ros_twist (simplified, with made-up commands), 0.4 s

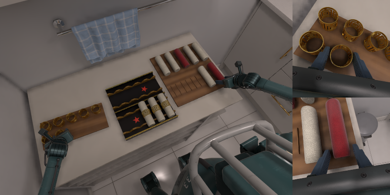R 456 -468 33, 58 -1 -81, -2 -100 0, 54. L 553 456 29, 63 11 -77, 17 -99 -1, 55. Base. Camera 168 171 893, 40 -20 -90, -44 -90 0

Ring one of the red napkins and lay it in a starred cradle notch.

right_twist: {linear: {x: 0.000, y: 0.000, z: -0.001}, angular: {x: 0.00, y: 0.02, z: 0.00}}
right_gripper: {position: 0.027}
left_twist: {linear: {x: 0.000, y: 0.000, z: -0.001}, angular: {x: 0.00, y: 0.00, z: 0.00}}
left_gripper: {position: 0.034}
cmd_vel: {linear: {x: 0.000, y: 0.000}, angular: {z: 0.000}}
